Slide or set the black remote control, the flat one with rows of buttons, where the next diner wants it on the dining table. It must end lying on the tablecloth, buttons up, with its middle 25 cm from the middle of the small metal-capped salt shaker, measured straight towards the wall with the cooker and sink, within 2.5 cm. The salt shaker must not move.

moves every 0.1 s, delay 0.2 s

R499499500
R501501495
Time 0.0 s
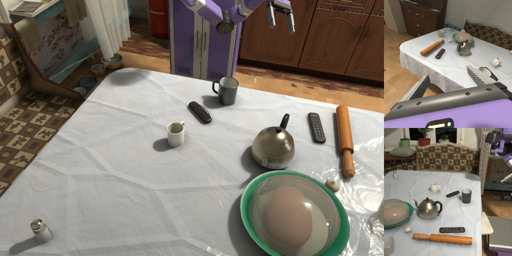C544 R603660573507551414412462470110e544688652

R503505487
R506511477500501498500
R508516467501502497500
R511519460501502496500
R512521455501504494494
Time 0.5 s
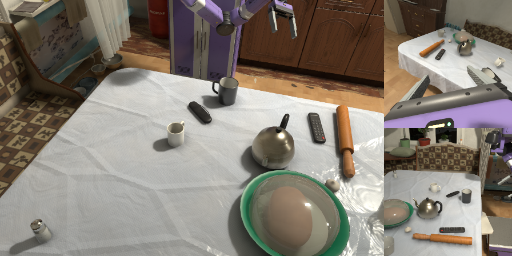C544 R605664565507551414412463471110e545689649

R513523453501505492500
R513523452502505491493
R513523452502504491500
R514522453502504491493
R514522453501505491500
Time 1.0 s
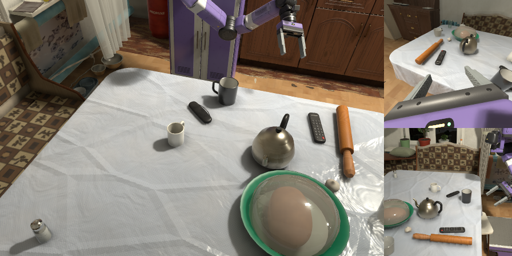C544 R612676540505553415405475478097e549689637

R513523452501505491493
R513523452502504491500
R514522453502504491495
R514522453501504492500
R514522453501503493500
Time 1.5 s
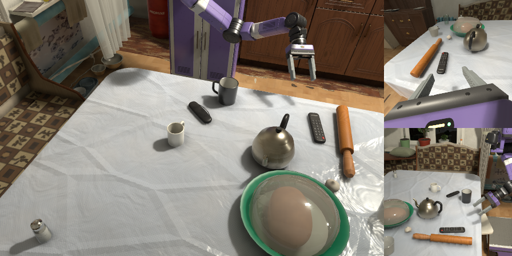C544 R620690514506555417401491487078e555686622

R513520455501502495500
R512518459
R510515466500500499500
R508511474
R505505485
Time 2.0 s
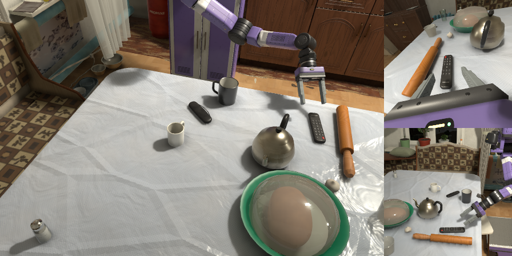C544 R627702489506556418400499493078e560678604

R502501495
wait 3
R499498500
hold
R499497500
R499496500
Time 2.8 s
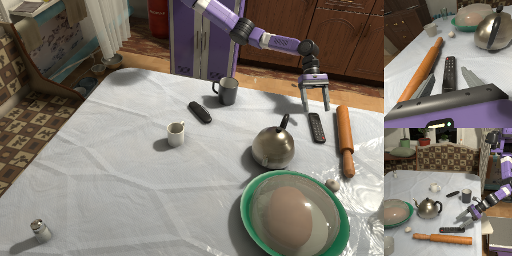C544 R629705484506556418400500492078e561674597

hold
R499498501
hold
R499500499
R500508492
R500516485
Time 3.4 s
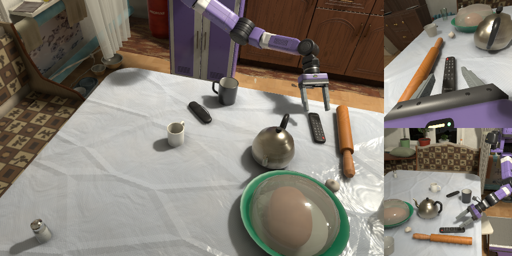C544 R629704484506556418400500492078e561674597

R501520482
R501521482
R501518486
R500512491
R500506496
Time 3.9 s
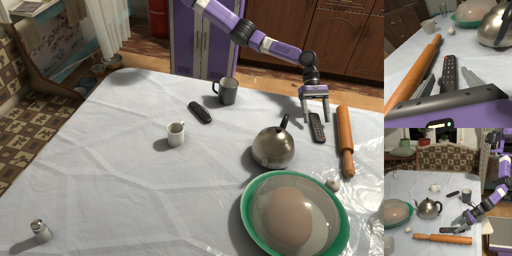C544 R629714475506556417400499493078e560671588

R499501499
hold
R499498501500499499460
R499498501500500499460
R499499501500500500460
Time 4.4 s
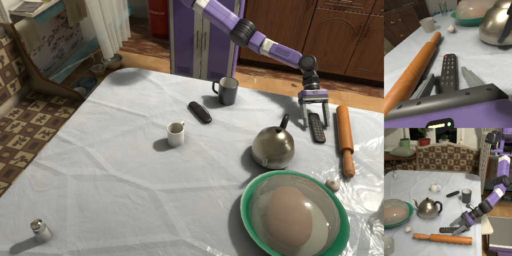C544 R630717473506556418400500492078e560670584

R500498500500500500460
R499499500500500500490
R499498500499500500490
R499496501499500500490
R498486500
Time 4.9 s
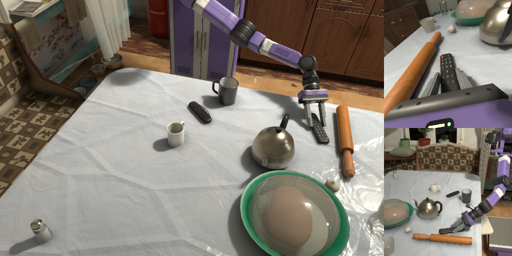C544 R630717473507556418400501492045e560670584

R496474500500500500500
R492467498
R489467498
R491479498
R497491500
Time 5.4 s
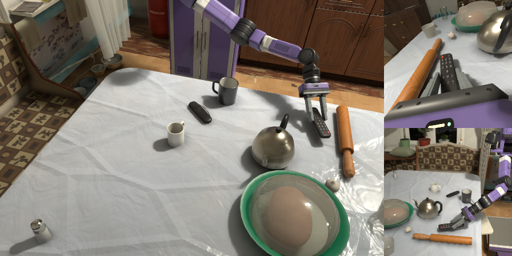C544 R627707473507556418400501492045e561670588

hold
hold
R495487495
R490474489
R484464484500501500500
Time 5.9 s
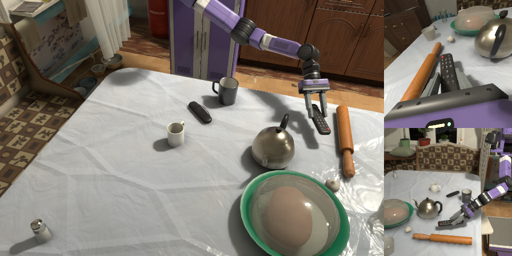C544 R626703472507556417400500492045e561671589

R480459480
R476457475500502500500
R473459473500503500500
R469462471499504500500
R466466471499504500500
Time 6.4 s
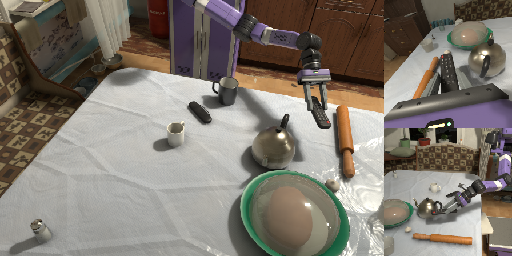C544 R616683461505556417400500494045e563664586

R463471469500504500500
R461475469500505500500
R458480469499505500500
R455485470499505500500
R453490470500505500500
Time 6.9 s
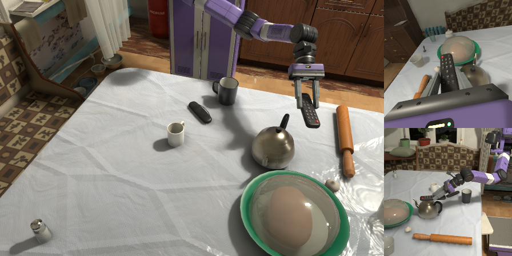C544 R599669446499556417400500501045e562656575

R453493471500506500500e485498476
R452497473500506500500
R450500475499505500500
R449503476499505500500
R449505478500505500500
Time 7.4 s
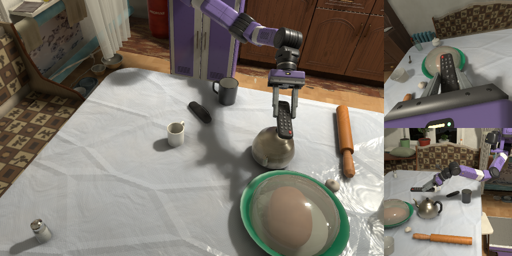C544 R571665428489556418401500513045e555653562

R449507480500505500500
R448508482500505500500
R448510484499506500500
R448511485499506500500
R447512486500505500500
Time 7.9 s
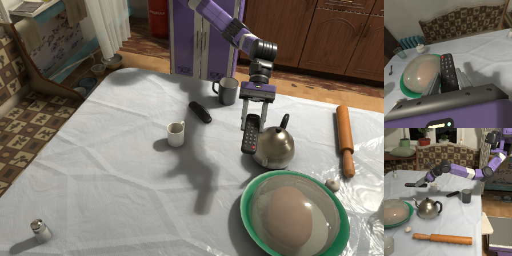C544 R543669416482556419402500522045e547655553

R447511488500505500500
R447512490500505500500
R447513492500505500500
R446513493500505500500
R446513494499506500500
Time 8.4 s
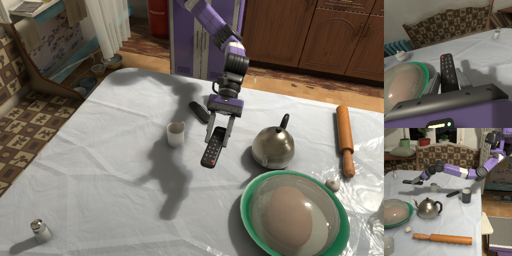C544 R515677409474556422405500532045e537658546

R446514496499506500500
R447513497500505500500
R446513498500505500500
R446513499500505500500
R446513501500505500500
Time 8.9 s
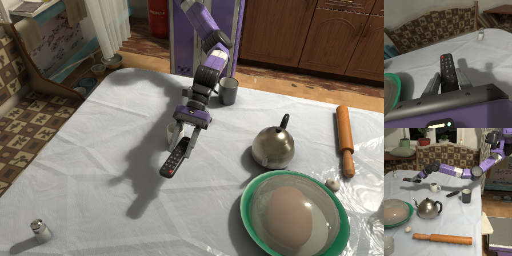C544 R486685405466556424409500541045e526662540

R446513503500505500500
R446514504499505500500
R446514505499504500500
R447513506500503500500
R447512506500502500500
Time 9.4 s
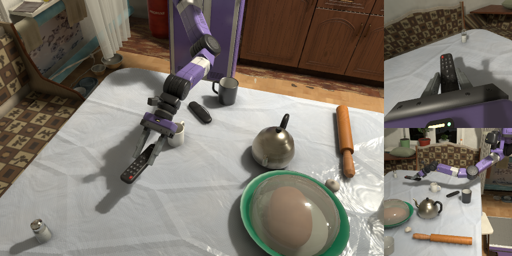C544 R459693406460556428413500549045e514665535

R447513507500502500500
R448515509
R451515510
R454515511
R460515510
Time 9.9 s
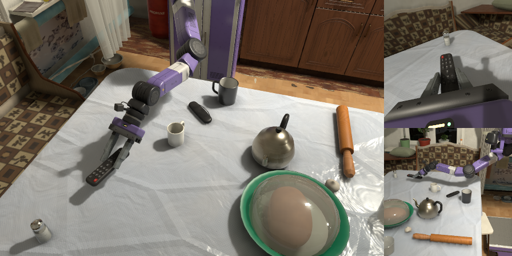C544 R430702409457556429415500552045e499668532

R467517509
R478518506
R487518504
R495514503
R499510502
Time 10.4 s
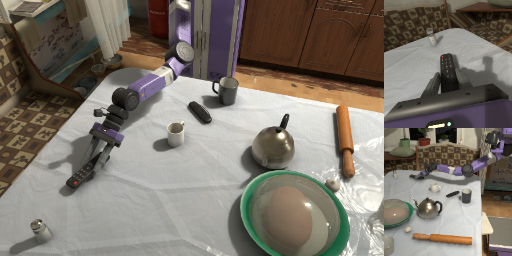C544 R410713413457556429415500552045e487671533

R500505501
hold
hold
R500498501
hold
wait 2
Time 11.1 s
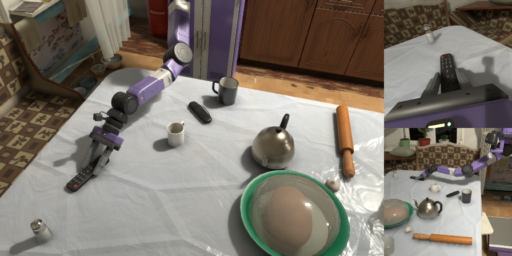C544 R409717414457556429415500552045e485673534

R500498500500500500527
hold
hold
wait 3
R500495502
R501487504
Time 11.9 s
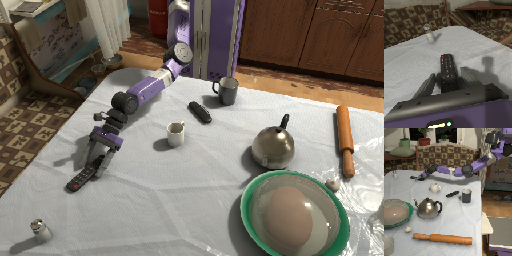C544 R409717414457556429415500552072e485673533

R504479506
R507471511
R509467516502500499520
R512467520503500498500
R513470521503500498519
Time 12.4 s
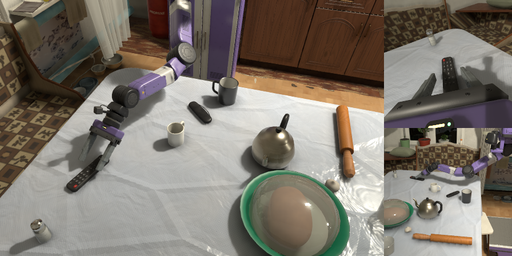C544 R411709416457556429415500552072e490673534

R512477520
R509484515501501499500
R504492508
R500496502501500500500
hold
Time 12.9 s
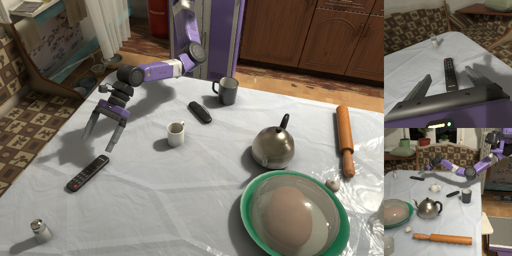C544 R417696426458560432415500552099e500674536

hold
hold
hold
R500499501
hold
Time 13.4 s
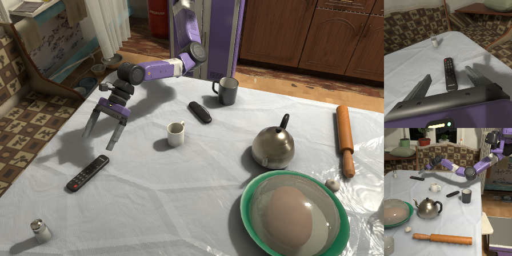C544 R417695427458560432415500552099e500673536

hold
hold
hold
hold
hold
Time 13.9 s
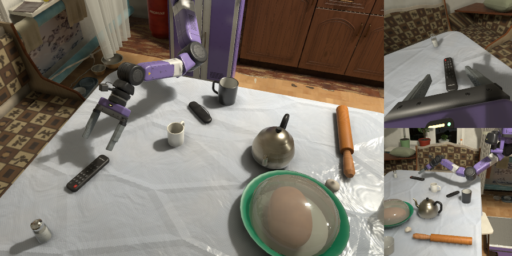C544 R417695427458560432415500552099e500673536

done
